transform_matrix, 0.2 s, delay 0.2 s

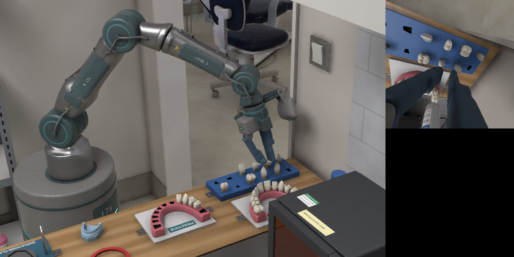R 698 98 76, 29 -1 -96, 55 82 16, 16. Camera 1175 -1347 958, -40 80 -46, 90 43 -4
matrix: -0.780 0.553 0.292 0.698 0.577 0.817 -0.005 0.098 -0.242 0.165 -0.956 0.076; gripper: 0.016

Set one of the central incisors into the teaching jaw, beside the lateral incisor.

matrix: -0.780 0.594 0.197 0.713 0.600 0.799 -0.034 0.131 -0.177 0.092 -0.980 0.071
